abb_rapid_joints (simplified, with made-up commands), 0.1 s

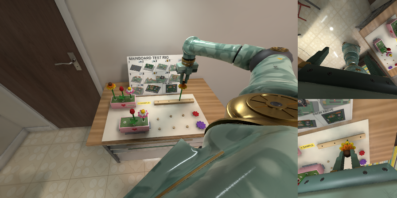R joints 76 87 -76 90 121 -106 73, 377 -567 202, -6 -2 -100, -58 -81 5, 20. L joints 137 36 -110 94 -95 115 -165, 455 190 445, 0 0 -100, 0 -100 0, 110. Torso joints 369. Base. Camera 116 -53 606, 52 -45 -73, -65 -76 0
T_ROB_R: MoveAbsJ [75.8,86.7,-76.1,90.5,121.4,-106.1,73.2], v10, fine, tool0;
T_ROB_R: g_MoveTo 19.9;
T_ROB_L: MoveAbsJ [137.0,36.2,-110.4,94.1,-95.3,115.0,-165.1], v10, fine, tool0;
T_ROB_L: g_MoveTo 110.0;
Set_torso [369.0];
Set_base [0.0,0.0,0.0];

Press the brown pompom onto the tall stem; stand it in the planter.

T_ROB_R: MoveAbsJ [75.1,86.8,-76.5,90.5,120.7,-104.7,72.5], v40, fine, tool0;
T_ROB_R: g_MoveTo 0.0;
Set_base [0.1,0.0,0.0];
